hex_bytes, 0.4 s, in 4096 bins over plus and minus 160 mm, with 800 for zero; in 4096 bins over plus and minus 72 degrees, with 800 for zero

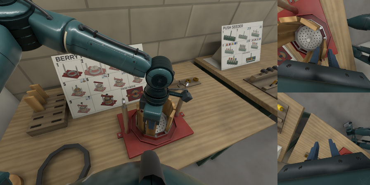R 526 208 302, 0 100 0, -39 0 -92, 33. L 49 361 232, 0 100 0, -27 0 -96, 27. Base. Head 5 43. Camera 492, 0 68 73, 100 0 0

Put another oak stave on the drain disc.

800800800800800800B3D70F80F4158038007E3C1D800800800800800
